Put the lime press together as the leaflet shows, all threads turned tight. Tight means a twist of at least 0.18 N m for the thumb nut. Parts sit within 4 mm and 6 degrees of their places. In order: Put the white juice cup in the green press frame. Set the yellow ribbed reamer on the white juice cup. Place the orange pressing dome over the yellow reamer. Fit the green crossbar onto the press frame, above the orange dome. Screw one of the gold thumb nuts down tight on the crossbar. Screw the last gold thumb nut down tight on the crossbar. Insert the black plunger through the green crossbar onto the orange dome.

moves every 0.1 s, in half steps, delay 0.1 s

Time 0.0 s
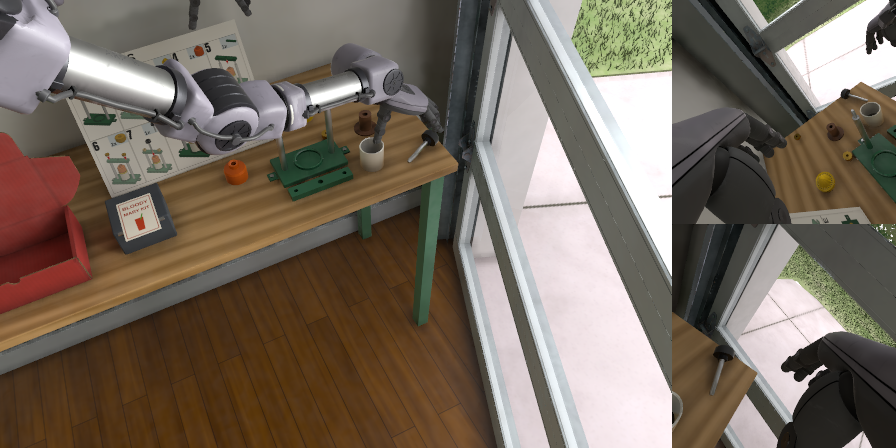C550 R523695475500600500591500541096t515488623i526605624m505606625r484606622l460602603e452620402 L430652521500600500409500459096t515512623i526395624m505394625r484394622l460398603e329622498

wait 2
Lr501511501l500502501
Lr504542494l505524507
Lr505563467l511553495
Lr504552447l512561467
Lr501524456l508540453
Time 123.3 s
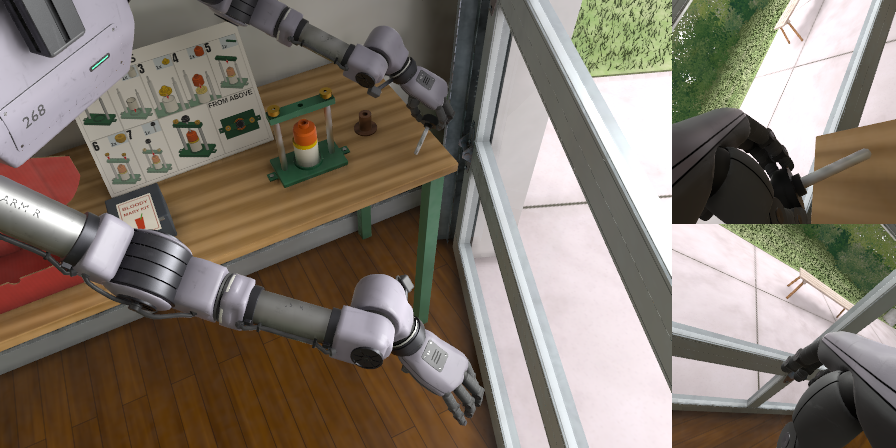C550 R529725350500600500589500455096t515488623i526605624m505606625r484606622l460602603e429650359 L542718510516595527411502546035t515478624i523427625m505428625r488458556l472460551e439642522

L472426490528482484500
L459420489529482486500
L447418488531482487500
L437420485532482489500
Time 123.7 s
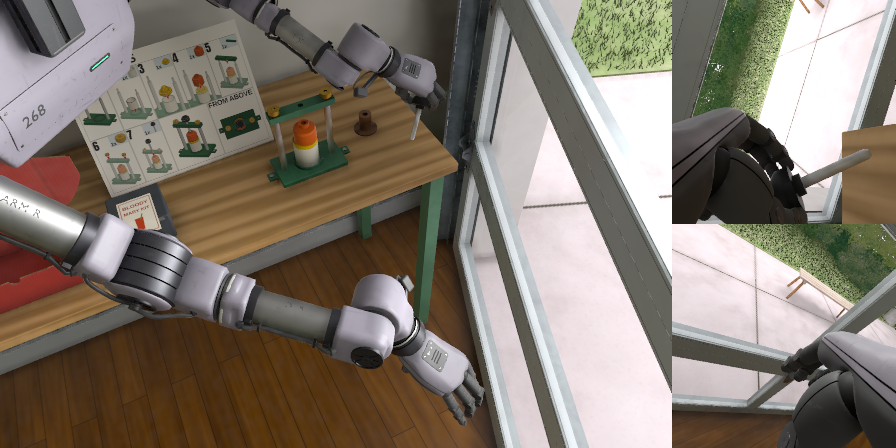C550 R529725350500600500589500455096t515488623i526605624m505606625r484606622l460602603e429650359 L533701508521585548406504535035t515478624i523428625m505428625r488457556l472460551e432633531

L428426483532482489500
L421436483531480491500
L415442484532478493500
L412446483533476495500
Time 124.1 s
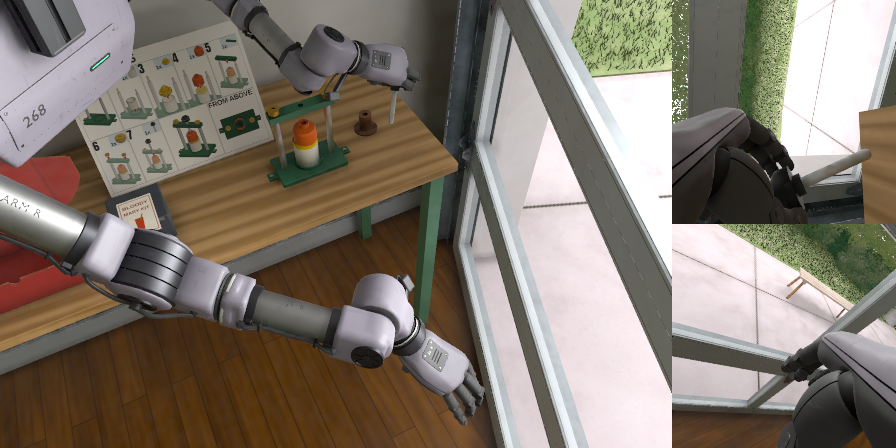C550 R529725350500600500589500455096t515488623i526605624m505606625r484606622l460602603e429650359 L516685504520570568403505523035t515478624i523428625m505428625r488457556l472460551e422637529

L410452482533476497500
L410456482532476499500
L408458482532474499500
L406464483531474502500
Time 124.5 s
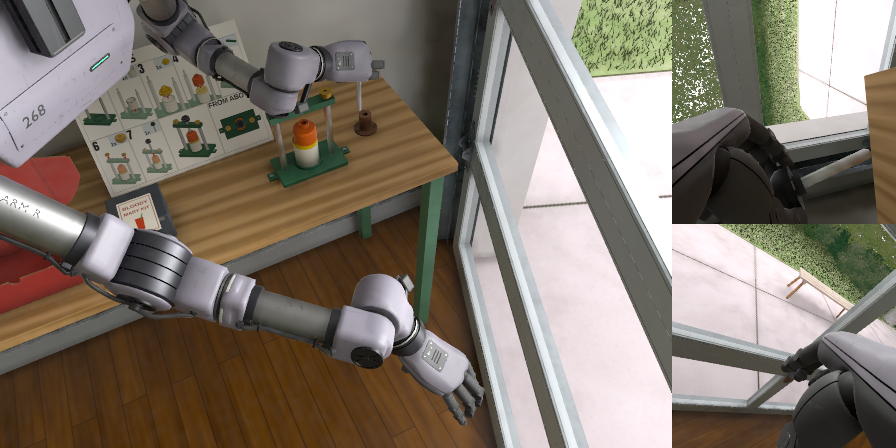C550 R529725350500600500589500455096t515488623i526605624m505606625r484606622l460602603e429650359 L496674501509552585400505507035t515478624i523428625m505428625r488457556l472460551e402655507

L403468482529474503500
L402476485528474504500
L407486489526474506500
L427508496525480507500
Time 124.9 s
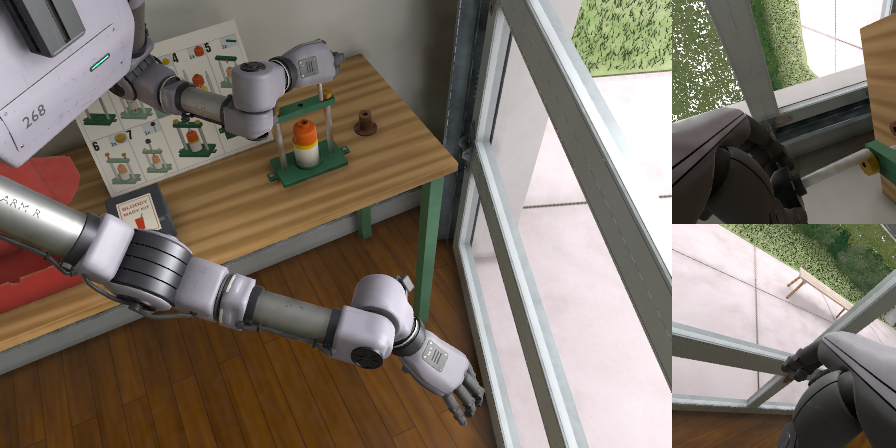C550 R529725350500600500589500455096t515488623i526605624m505606625r484606622l460602603e429650359 L475667498491534594401503490035t515478624i523428625m505428625r488457556l472460551e383659484

L457528501519486505500
L481524501
hold
hold
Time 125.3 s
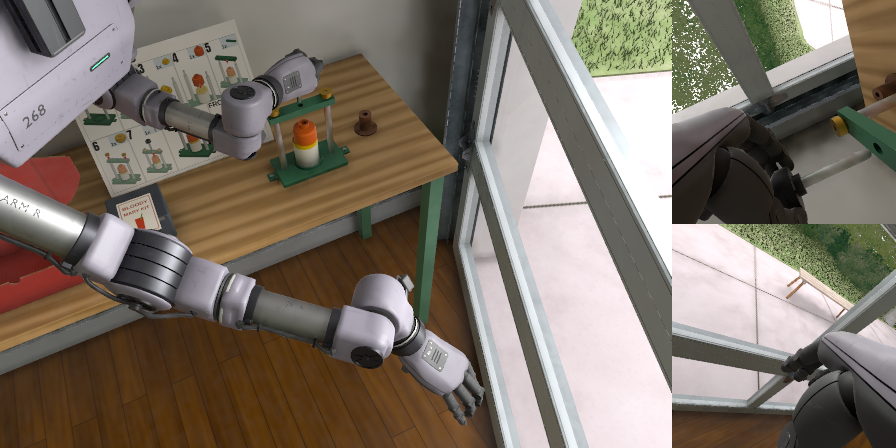C550 R529725350500600500589500455096t515488623i526605624m505606625r484606622l460602603e429650359 L469671498485525596401503484035t515478624i523428625m505428625r488457556l472460551e379658480

hold
L502512504502498499500
L502526504
L501532502
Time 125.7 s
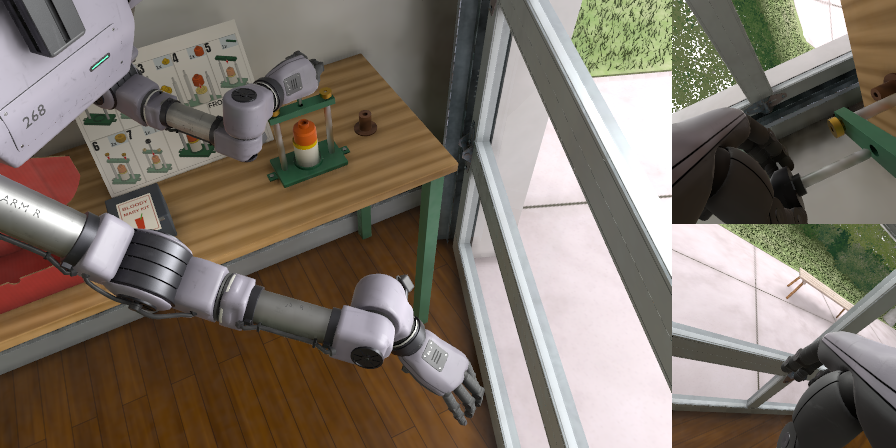C550 R529725350500600500589500455096t515488623i526605624m505606625r484606622l460602603e429650359 L469673498484525596401503483035t515478624i523428625m505428625r488457556l472460551e379658480

L500532500
L500532500
L500532500
L500534500
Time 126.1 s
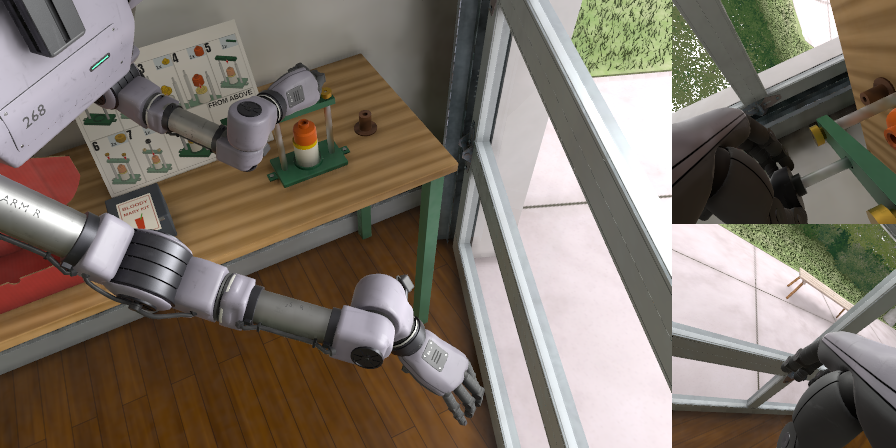C550 R529725350500600500589500455096t515488623i526605624m505606625r484606622l460602603e429650359 L469681498484525596401503483035t515478624i523428625m505428625r488457556l472460551e380658481

L500532500
L500530500
L500526500t502485497i499509499m500506499
L500516500t501495499i500503499m500502499
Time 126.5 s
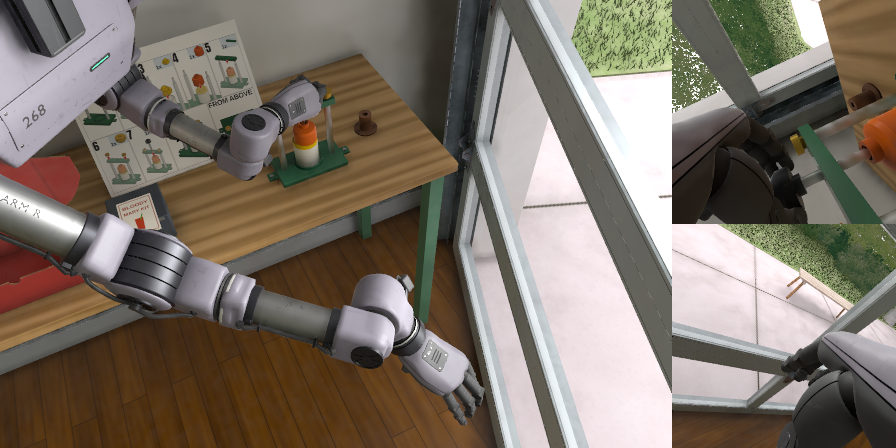C550 R529725350500600500589500455096t515488623i526605624m505606625r484606622l460602603e429650359 L469687498484525596401503483035t515478624i523427626m505428625r488457556l472460551e381659480

L500508500t500501500i500499500m500499500
hold
Li500499500m500499500
Lt501500500i500499500
Lt500502500i500497500m500497500
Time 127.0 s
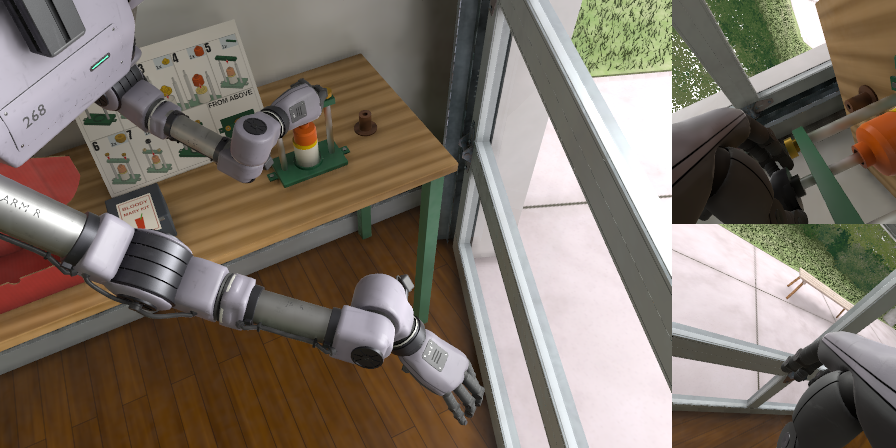C550 R529725350500600500589500455096t515488623i526605624m505606625r484606622l460602603e429650359 L469689498484525596401503483040t515480624i523426625m505426625r488457556l472460551e381659480

Lt500507500i501494500m500493500r500501503l500501502
Lt500508500i501494500m500492500r500502506l500501504
Lt500506500m500495500r500503507l500501505
L498498501t500502500m500499500r500501506l500501505
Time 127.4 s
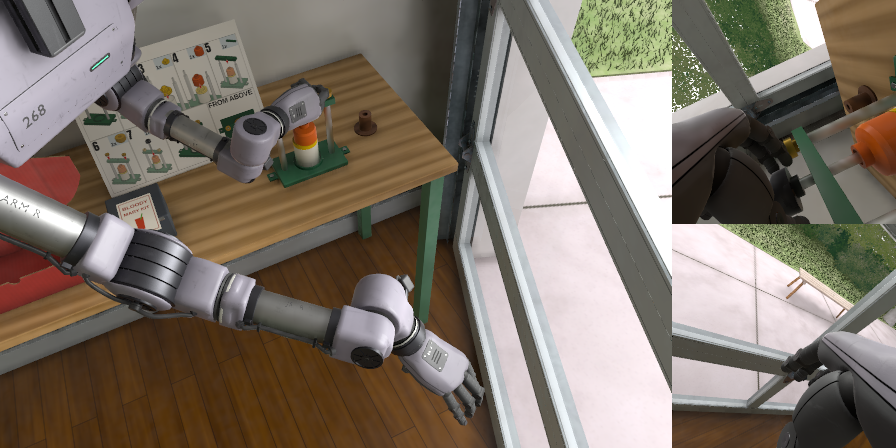C550 R529725350500600500589500455096t515488623i526605624m505606625r484606622l460602603e429650359 L469689498484525596401503483054t515488624i524420625m505418625r489460561l473461554e381659480

Li500499500r500500504l500501504
Lr500500503l500501504
hold
hold
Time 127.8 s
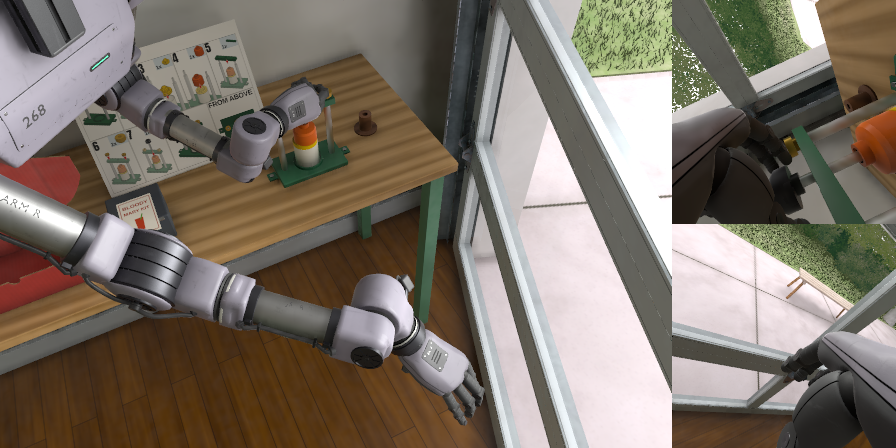C550 R529725350500600500589500455096t515488623i526605624m505606625r484606622l460602603e429650359 L469688498484525596401503483054t515488624i524419625m505419625r489460565l473462559e381659480

L500478500
L502456499
L510440498497498499500
L524432494495496498500t500502500i500498500m500498500
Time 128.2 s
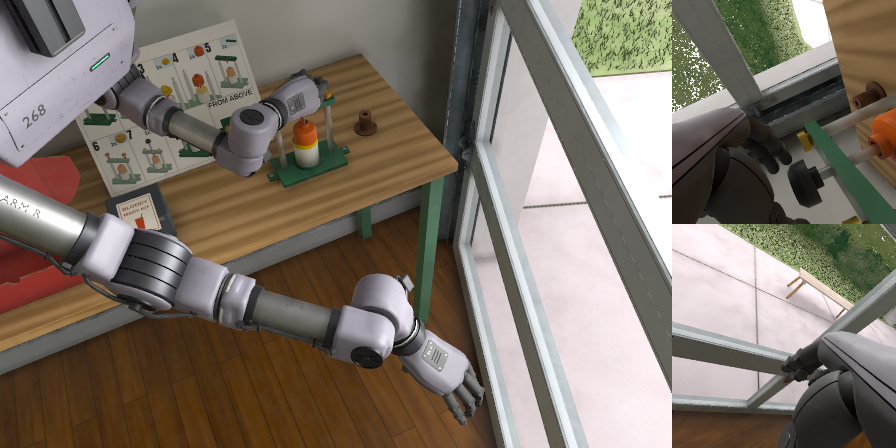C550 R529725350500600500589500455096t515488623i526605624m505606625r484606622l460602603e429650359 L469680498484526595402503482054t515488624i524419625m505419625r489460566l473462560e381659480

L545424488488490497500t500505500i500495500m500495500
L558422482482486494500t500508500i501492500m500491500
L553434482484488494500t500511500i501490500m500489500
L536452487490492496500t500511500i501489500m500489500
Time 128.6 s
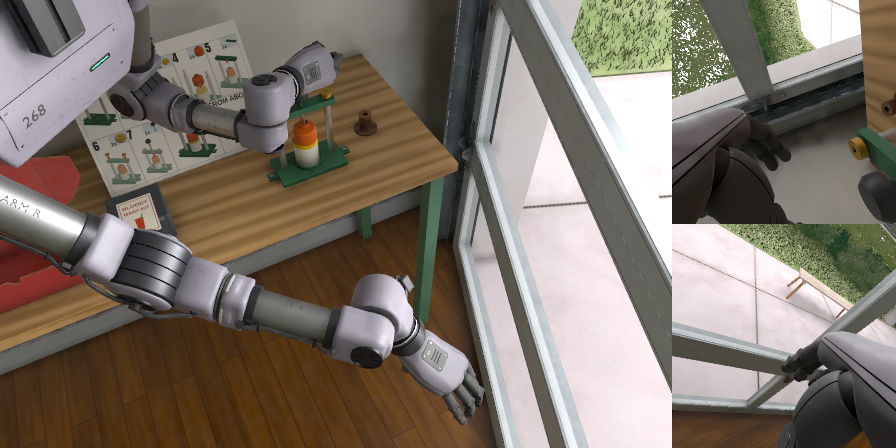C550 R530725350500600500589500455096t515488623i526605624m505606625r484606622l460602603e429650359 L480665495478537590403504474070t515495624i524411626m505410625r489460566l473462560e397666477

L517476495t500511500i501490500m500490500
L506492498500498500500
L500500500
hold
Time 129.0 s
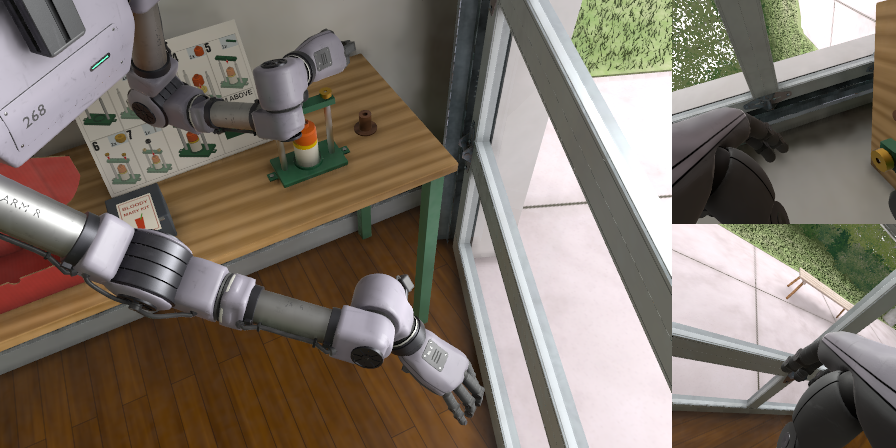C550 R529725350500600500589500455096t515488623i526605624m505606625r484606622l460602603e429650359 L482662494476539589404504472090t514506624i525401626m505401625r489460566l473462560e402668476

hold
hold
hold
hold
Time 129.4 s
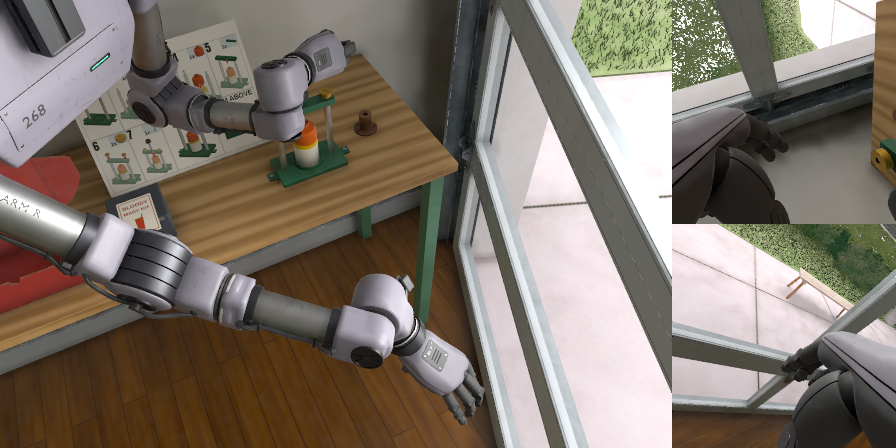C550 R529725350500600500589500455096t515488623i526605624m505606625r484606622l460602603e429650359 L482662494476538589404504472090t514506624i525401626m505401625r489460566l473462560e402668476

hold
hold
hold
hold
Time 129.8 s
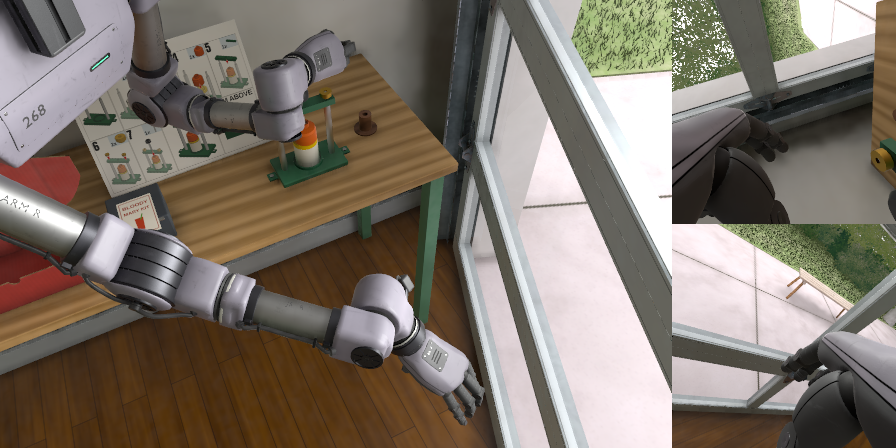C550 R529725350500600500589500455096t515488623i526605624m505606625r484606622l460602603e429650359 L482662494476538589404504472090t514506624i525401626m505401625r489460566l473462560e402668476

done
